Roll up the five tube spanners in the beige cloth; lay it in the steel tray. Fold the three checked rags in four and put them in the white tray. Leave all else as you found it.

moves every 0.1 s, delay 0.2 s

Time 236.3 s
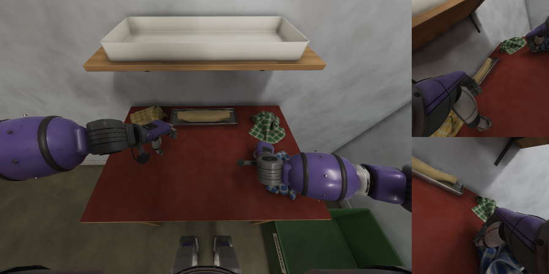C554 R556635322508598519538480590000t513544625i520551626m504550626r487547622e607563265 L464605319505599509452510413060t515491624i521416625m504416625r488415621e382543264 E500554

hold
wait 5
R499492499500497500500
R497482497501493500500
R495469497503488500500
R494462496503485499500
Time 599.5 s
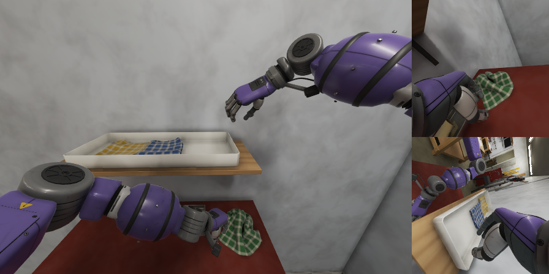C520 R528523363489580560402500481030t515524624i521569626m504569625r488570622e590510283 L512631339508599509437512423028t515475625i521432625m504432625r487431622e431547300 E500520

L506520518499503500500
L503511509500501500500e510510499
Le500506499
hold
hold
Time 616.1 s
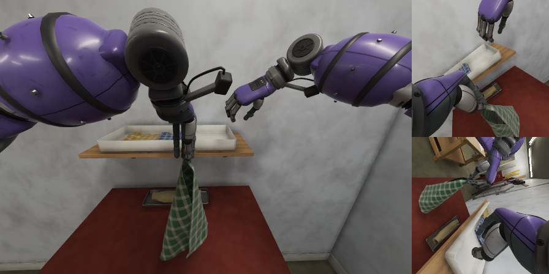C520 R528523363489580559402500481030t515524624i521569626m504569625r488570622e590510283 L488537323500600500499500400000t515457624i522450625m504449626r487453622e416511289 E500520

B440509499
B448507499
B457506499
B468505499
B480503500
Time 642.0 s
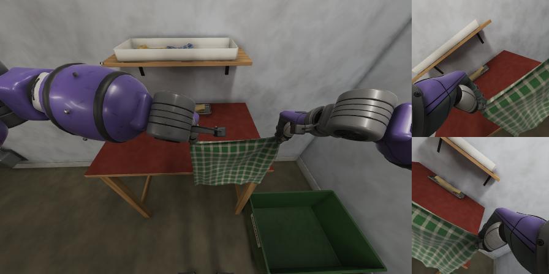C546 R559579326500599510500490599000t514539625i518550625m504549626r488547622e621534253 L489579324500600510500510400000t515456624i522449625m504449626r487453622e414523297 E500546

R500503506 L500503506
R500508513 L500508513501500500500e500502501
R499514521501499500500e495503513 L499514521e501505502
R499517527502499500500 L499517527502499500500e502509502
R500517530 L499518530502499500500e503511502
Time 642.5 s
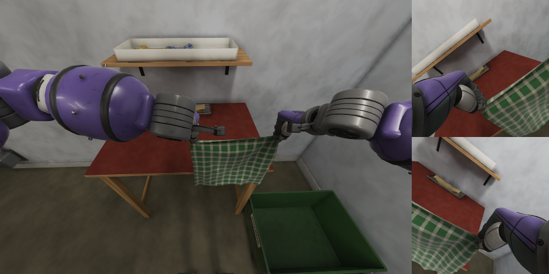C546 R559580329500599510500490599000t514539625i518550625m504549626r488547622e621535255 L489580327500599510500510401000t515456624i522449625m504449626r487453622e414524297 E500546

R500519530502500500500 L500519531502499500500e504511502
R500520530502499500500 L500520530502500500500e505512503
R500519529503499500500 L499519529503500500500e505511503
R500519530 L499520530e507512503
R500518530502499500500 L499518531502499500500e508511503
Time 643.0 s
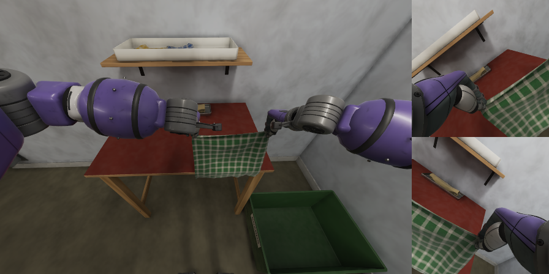C546 R558590345500599513499487599000t514539625i518550625m504549626r488547622e616538263 L489590343499599513501513401000t515456624i522449625m504449626r487453622e416529298 E500546

R500519530503499500500 L499519531503499500500e510511504
R500520529 L499520530503499500500e510512504
R500520529503500500500 L500520529503500500500e510513504
R500520529505500500500 L499520529504500500500e511514503
R499523528506500500500 L499523528506500500500e512516502
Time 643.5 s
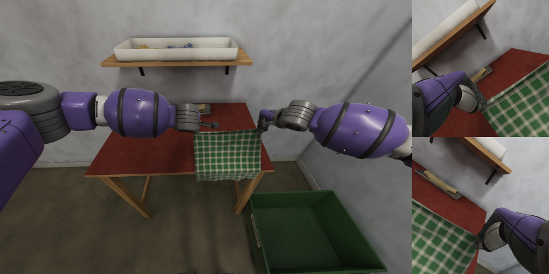C546 R558600360500599517498483599000t514539625i518550625m504549626r488547622e610544272 L489600358499599517502517401000t515456624i522449625m504449626r487453622e420535300 E500546

R500522527506500500500 L499522528507500500500e513516502
R500522527506500501500 L500523527507500500500
R500523527507500501500 L499523527506500500500
R500522527507500500500 L499522527507500500500
R500523526507500500500 L499522527507500500500
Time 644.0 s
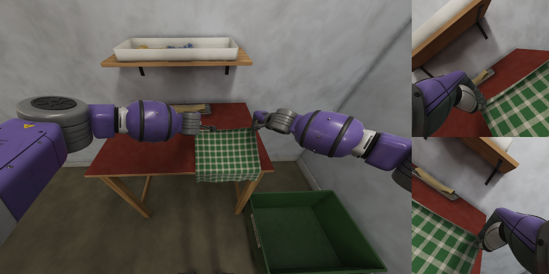C546 R558611375499596526498474596000t514539625i518550625m504549626r488547622e602551279 L489611373499596526502526404000t515456624i522449625m504449626r487453622e427543302 E500546

R500522527507500500500 L499523527507500500500
R500523527507500500500 L499522527507500500500e524519499
R500523527507500501500 L500523527507500500500e528519499
R500522526506500501500 L500522527506500500500e532520497
R500519521505501500500 L499519522505500500500
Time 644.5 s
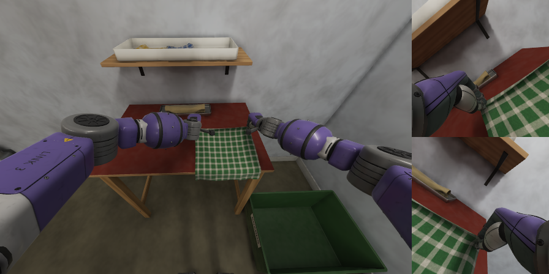C546 R557623390499593537497463593000t514539625i518550625m504549626r488547622e591561285 L488623388499593537502537407000t515456624i522449625m504449626r487453622e437553302 E500546

R500513516504501500500 L499512517505499500500
R500509507 L499507508
R501502503501500500500
R501499500
hold
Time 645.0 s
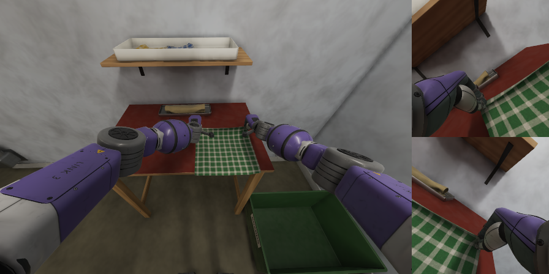C546 R557630398499590543498457590000t514539625i518550625m504549626r488547622e577568289 L488630396498590543502543410000t515456624i522449625m504449626r487453622e450561300 E500546

L500501500
hold
L500500500
R500496496 L500496496
R500492492 L500491492499500500500
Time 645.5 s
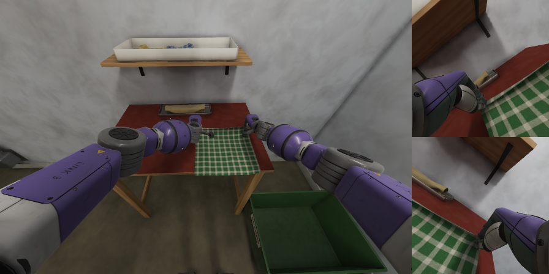C546 R557630398499590543498457590000t514539625i518550625m504549626r488547622e577568289 L488630396498590543503543410000t515456624i522449625m504449626r487453622e450561300 E500546

R501486486499500500500 L500486486
R501483482 L500483482499500500500
R501481480499500500500 L500481479499501500500
R500482479 L500482478e476484502
R501483477e525489487 L500483478499500500500
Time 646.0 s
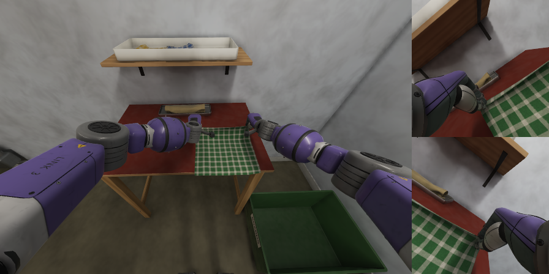C546 R558625393499590543498457590000t514539625i518550625m504549626r488547622e586566285 L488625391499590543503543410000t515456624i522449625m504449626r487453622e442557301 E500546

R501485477 L500485477
R501486476501500500500 L500486476501500500500
R500488475502500500500 L500488476502500500500
R501488475502499500500 L501488475502500500500
R501489475502499501500 L501489475503500500500e488495497
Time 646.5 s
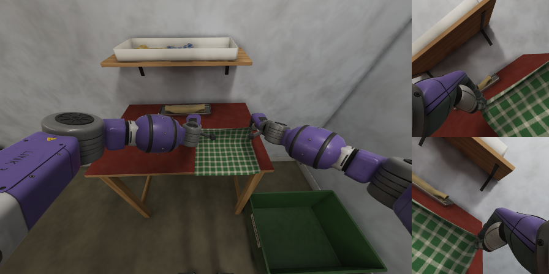C546 R558616380499590543498457590000t514539625i518550625m504549626r488547622e598562277 L488615378499590543502543410000t515456624i522449625m504449626r487453622e430551301 E500546

R501492475504500501500 L501492475504500500500
R501497474505500500500 L501496475505500501500
R501501474507500500500 L500502473506500501500
R501504474508500500500e510506478 L500504473508500501500
R501508473509500500500e508508478 L500508474509500500500
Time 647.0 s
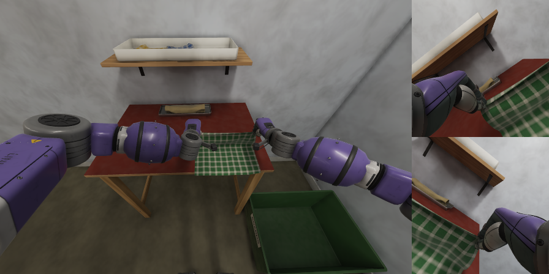C546 R558611367499587549498451587000t514539625i518550625m504549626r488547622e606562267 L489611365499587549502549413000t515456624i522449625m504449626r487453622e424551299 E500546

R501509474510500500500e507510478 L500509474510500500500e501515495
R501511475510500501500 L500511475510500500500e503516495
R501511477510500501500 L501511476510500501500e505518494
R501513478510500500500t504526489 L501514478510500501500e507520493
R501515480510500500500 L501516480510500501500e508520493
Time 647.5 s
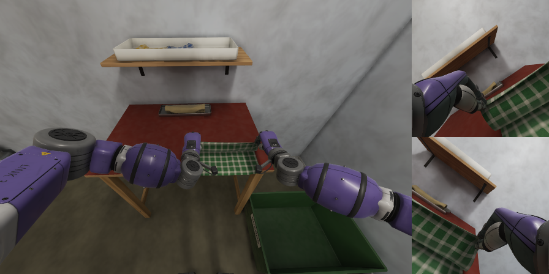C546 R558615354498577563498437577000t514539625i518550625m504549626r488547622e610567255 L489615352499577563502563423000t515456624i522449625m504449626r487453622e423558296 E500546

R501517483510500500500 L500517483510499500500e510521493
R501518485510500500500 L500517484510499500500
R500519484510500500500 L500519484510500500500e508525487
R500518484510500500500 L500518485510500501500e506527483
R500519484510500500500 L500520484510500501500e506529479
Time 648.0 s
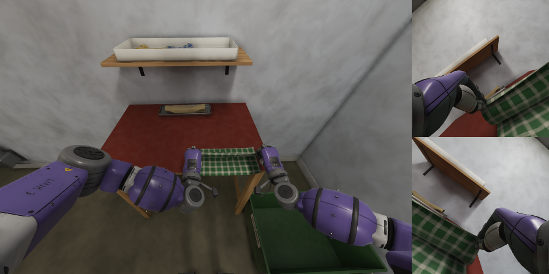C546 R559623344498565576498424565000t514539625i518550625m504549626r488547622e609573248 L489622342498565576502576435000t515456624i522449625m504449626r487453622e427569292 E500546

R501520485510500500500 L500520484510500500500e507529478
R501520486510500501500 L500520485510500500500e508528477
R501521485510500501500 L500521484509500500500e509527476
R501516489508500500500 L500517487508500500500e509521480
R500513491506500500500 L499513491506500501500e507515485
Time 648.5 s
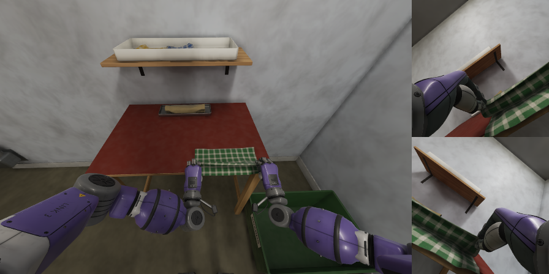C546 R559632337498550587499413550000t514539625i518550625m504549626r488547622e603581244 L490632335498550587501587450000t515456624i522449625m504449626r487453622e431583281 E500546

R500507496 L500507496
R501503499501500500500
hold
R500500500 L499500500500500500500
hold
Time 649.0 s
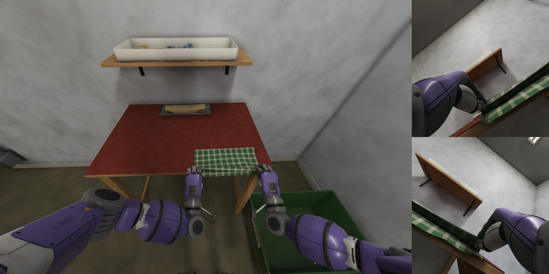C546 R559637334498543590499410543000t514539625i518550625m504549626r488547622e599586243 L490636331498544590501590456000t515456624i522449625m504449626r487453622e434590275 E500546

R500499500t504524490i501487495m501494496r500501500 Lt502481492i498510496m500506497r500498500
R501498501t502511495i502498499m500503499r499509501 L500498500t501497497i499497499m500494499r499487502
R501498501t501493499i502515502m500517501r499521502 L500497501t500520501i501480501m500479501r498476502e497502496
R501497502t501484499i501517500m500521500r499521500 L500496501t500528501i500475501m501475501r500469501e495503494
R501497502t501482499i501523499m500519499r501515499 L500497500t499532501i499476500m501480500r501478499e496502495
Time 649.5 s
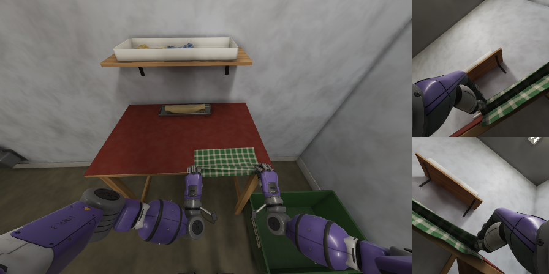C546 R559636334498544590499410544000t514538625i520549625m504551625r487552622e599586243 L490636331498544590501590456000t516456624i521447626m503446625r487446623e433590275 E500546

R501497501t500487500i500512498m500509499r501508499 L500497499t499518500i499485499m500486499r502489498
R501497501t500496500i500508499 L500497500i500494499m500493499r501496498
R501497501r500502500 L500497500
R502497502 L500497499
R507498502 L500497496r500499500
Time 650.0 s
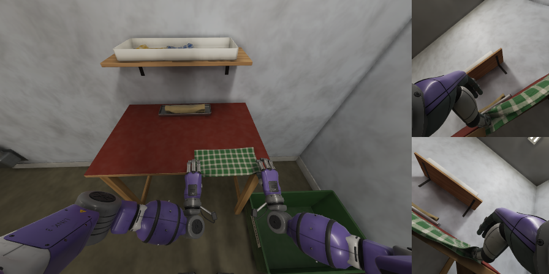C546 R560635335498544590499410544034t515522624i521571625m504571625r488572622e600585244 L489634332498544590501590456053t515488625i521419626m504419625r488420622e431590273 E500546

R511498501 L500497493
R514498500 L500498491
R515499500 L500499490
R516499499 L500500489
R513497498499500500500 L500500489e497505492
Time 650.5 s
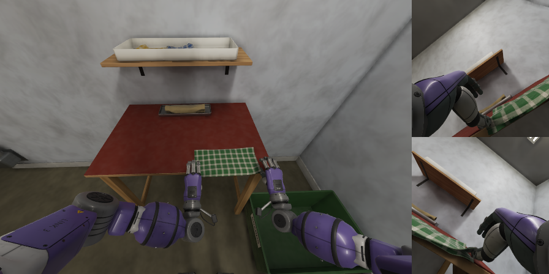C546 R564634336498544590499410543034t515522624i521571625m504571625r487572622e602583243 L489633329498544590501590456053t515488625i521419626m504419625r488419622e430590273 E500546

R507493497496500500500 L500502492501500500500e498507490
R501489497492499499500 L500504494502500500500e501507490
R496484497488498499500 L500506494503500500500e503508490
R491482500485497499500 L500507493503500500500e504508489
R484483504484495498500 L500509493503500500500e505508489
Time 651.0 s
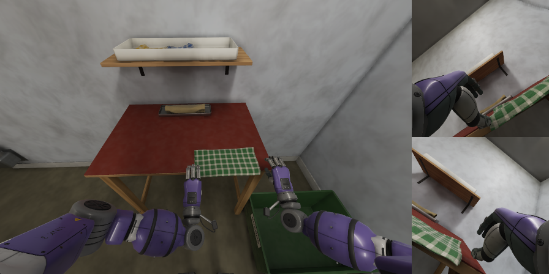C546 R568630334497551586498414550034t515522624i521571625m504571625r487572622e607578242 L489634324498542591501591458053t515488625i521419626m504419625r488419622e429593269 E500546

R479485509486494498500 L500508496503500500500e506507490
R475487512486493498500 L500510497503500500500
R474488513486493498500 L500509497502500500500
R473487513485493498500 L500509497502500500500
R473488513485493498500 L501510497502500500500
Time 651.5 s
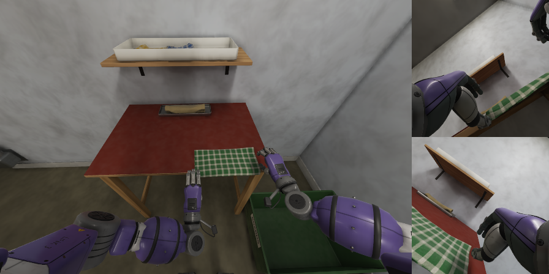C546 R560624337493570571491429570034t515522624i521571625m504571625r487572622e613568243 L489638322497538593501593462053t515488625i521419626m504419625r488419622e432597264 E500546

R473488513485493498500 L501510498502500500500
R473490514485493497500 L500510500502500500500
R472492514486492496500e492488534 L500510501502500500500
R469495515487491496500e488488537 L500509501502500500500
R467499515489490496500e484490537 L500506502
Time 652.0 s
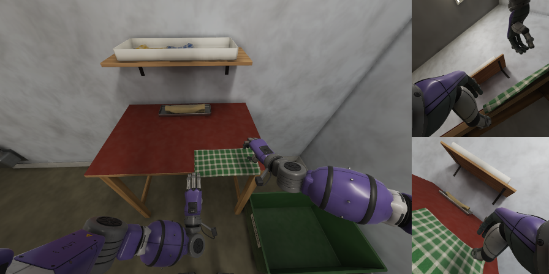C546 R544618344488588546477452585034t515522624i521571625m504571625r487572622e612564254 L489643321498533594501594467053t515488625i521419626m504419625r488419622e437599261 E500546

R464501515490489495500 L500504502
R463503516490488495500 L500503501500500500500
R462503516490488495500
R464503516490488495500
R464503516490488495500
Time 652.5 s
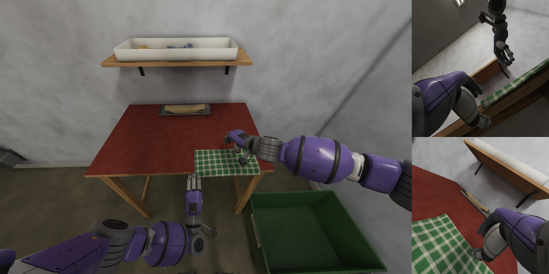C546 R526618351489596526457472586034t515522624i521571625m504571625r487572622e603558275 L490646321498532595501595468053t515488625i521419626m504419625r488419622e440600260 E500546

R462503517490488495500
R463505515490489494500
R463507514492488495500e453482530
R462510514494488496500e451490524
R461515514496488497500
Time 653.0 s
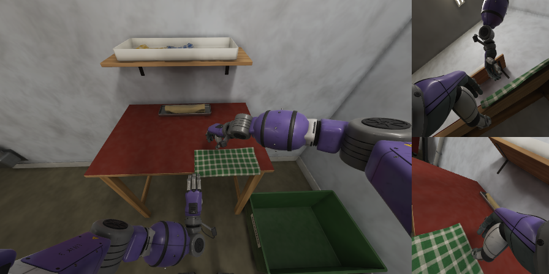C546 R507621359496600507437492577034t515522624i521571625m504571625r487572622e584550294 L490646321497532595501595468053t515488625i521419626m504419625r488419622e441600260 E500546

R464519511497488497500
R472516509498490498500
R481511506499493499500
R491506503
hold
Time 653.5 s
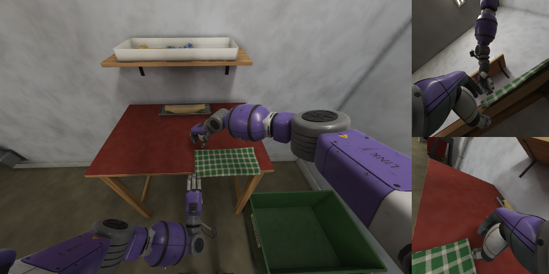C546 R489628365500600500423500563034t515522624i521571625m504571625r487572622e560551302 L490646321498532595501595468053t515488625i521419626m504419625r488419622e441600260 E500546

hold
hold
hold
R500501498 L501500505
R500503496 L502499511
R500504495499500499500 L502499514
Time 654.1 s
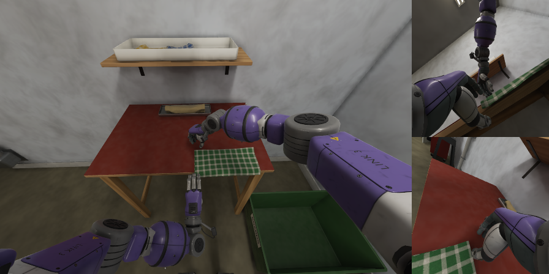C546 R488629365500600500422500562034t515522624i521571625m504571625r487572622e556553302 L490646322498532595501595468053t515488625i521419626m504419625r488419622e441600260 E500546

R500506494 L501500514
R499507495 L501500514
R499508496 L501500513
R499508497500500499500 L501499511
R500509498 L500499509
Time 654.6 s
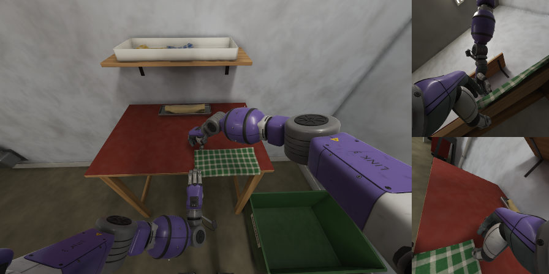C546 R488631363501600499422501562034t515522624i521571625m504571625r487572622e556554302 L490646327498532595501595468053t515488625i521419626m504419625r488419622e443599262 E500546

R500510499499500499500 L500498506
R500510500 L500497504
R499508500 L500496502
R500507500 L499495500
R500506500500500499500 L500495498
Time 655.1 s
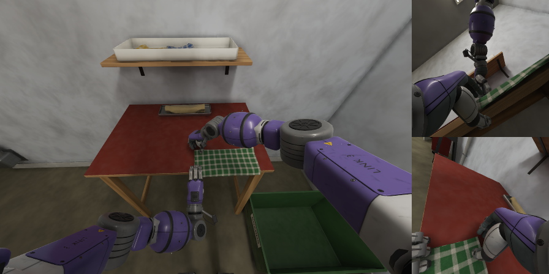C546 R488636362502600498422503562034t515522624i521571625m504571625r487572622e554557301 L491645332498532595501595468053t515488625i521419626m504419625r488419622e444599264 E500546

R500505500499500499500 L500495498
R500503500 L500496498
R500502500 L499496498
R499501500500500499500 L500495499
L500494499
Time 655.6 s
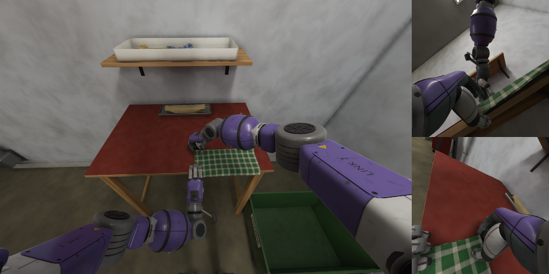C546 R488639362503600497422504562034t515522624i521571625m504571625r487572622e552558300 L491642332498532595501595468053t515488625i521419626m504419625r488419622e441598265 E500546

hold
hold
hold
R502501500t500502500i500499500m500498500r500498500 Lt500499500i500502500m500502500r500502500
R502501499t500505500i500496500m500495500r500495500 Lt500495500i500505500m500505500r500505500
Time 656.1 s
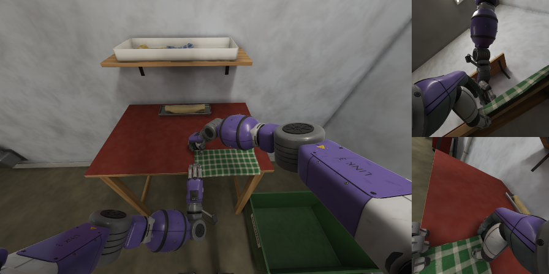C546 R488639362504600497422505562034t515522624i521571625m504571625r487572622e552559300 L490640331498532595501595468053t515488625i521419626m504419625r488419622e439597265 E500546

R502501498t500505500r500495500 L501501499m500505500
R502501498t500505500i500495500m500495500r500495500 Li500505500m500505500r500505500
R502501498t500504500i500495500m500495500r500495500 L500501499t500495500i500506500m500505500r500505500
R503501498t500504500i500495500m500495500r500495500 L500500499t500495500i500506500m500505500r500505500
Rt500504500i500495500m500495500r500494500 Lt500494500i500506500m500505500r500505500
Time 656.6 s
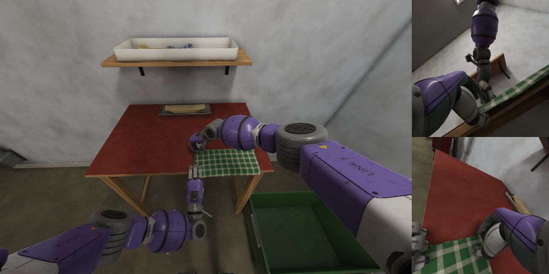C546 R488640361504600497422505562024t515528624i521567625m504566625r487566622e553558300 L491641331498532595501595468043t515483625i521425626m504425625r488424622e440598265 E500546

R503500499t500504500i500495500m500495500r500494500e502496502 L500501499t500494499i500506500m500505500r500505500
R503500498t500504500i500495500m500495500r500494500 Lt500494499i500506500m500505500r500505500
Rt500504500i500494500m500495500r500494500 L500501499t500494500i500506500m500505500r500505500
R502500498t500504500i500494500m500495500r500494500 L500500499t500496500i500506500m500505500r500505500
Rt500504500i500494500m500495500r500494500 Lt500496500i500506500m500505500r500505500
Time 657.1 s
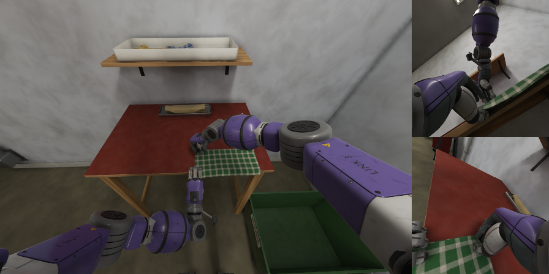C546 R490640360504600497422505562011t515533624i521560626m504558625r487557622e554557301 L491641330498532595501595468026t515475624i521435626m504433625r488432622e440598264 E500546

R501500499t500505500i500494500m500495500r500494500 L500501499t500495500i500506500m500505500r500505500
Rt500505500i500493499m500495500r500494500 L500502499i500506500m500505500r500505500
Rt500506500i500492499m500495500 L500503499t500496500i500506500m500505500r500505500
Rt500507499i500493498m500495499 L500503499t500495500i500507500m500505500r500505500
Rt500507499i500495499m500498499 L501503499t500495500i500507499m500505500r500505500
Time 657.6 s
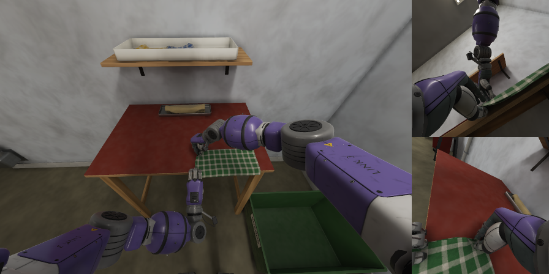C546 R490639360504600497422505562000t515538625i521553626m504551626r487548622e556557301 L490641330498532595501595468011t515468625i521443626m504440625r488440622e440598264 E500546

Rt501513496i499493498m500495498 L501503499t500495500i500507498m500505500r500505500
Rt502521492i499489495m501493496 L500503499t500494500m500505500r500505500
Rt502527489i498485494m501491496 Lt500493500i499504499m500506500r500505500
Lt500492499m500507499r500505500
Ri498486494 L500502500t500490499m500503499r500505500
